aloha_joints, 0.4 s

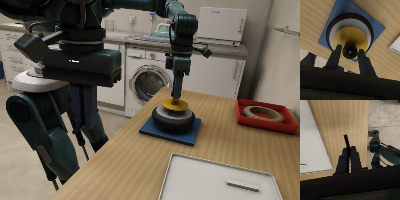R joints 50 97 -56 121 91 -83 115, 317 -430 193, -1 0 -100, -100 0 1, 6. L joints 88 1 -101 76 -89 79 -95, 452 -69 134, -1 -1 -100, 17 -98 1, 37. Torso joints 442. Base. Camera 477 -728 371, -15 91 -38, 98 19 6
[1.529, 0.009, -1.762, 1.320, -1.556, 1.371, -1.655, 0.34, 0.872, 1.691, -0.976, 2.107, 1.590, -1.454, 2.013, 0.05, 0.442, 0.000, 0.000, 0.000]

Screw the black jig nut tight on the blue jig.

[1.527, 0.015, -1.759, 1.328, -1.557, 1.367, -0.758, 0.34, 0.873, 1.691, -0.976, 2.107, 1.590, -1.454, 2.013, 0.00, 0.441, 0.000, 0.000, 0.000]
